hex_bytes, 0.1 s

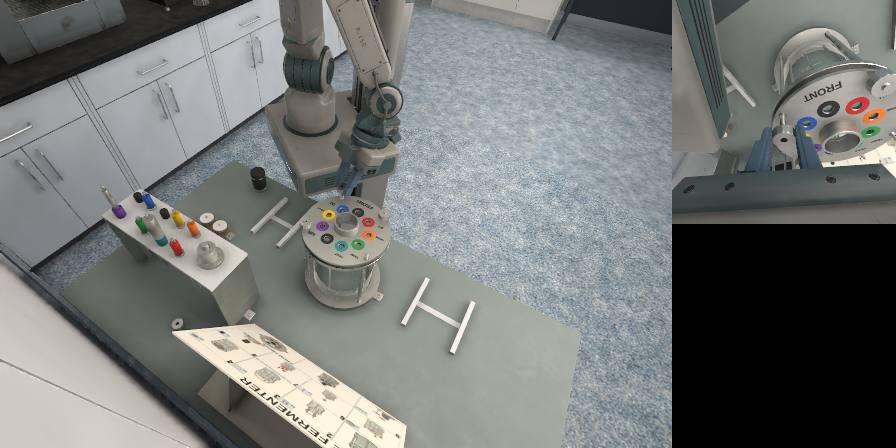R 34 581 596, -34 91 -23, 57 0 -82, 26. Base. Camera 840, 2 77 64, 100 -3 0

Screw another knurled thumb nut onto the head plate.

80B7FC819800800800FED800800800
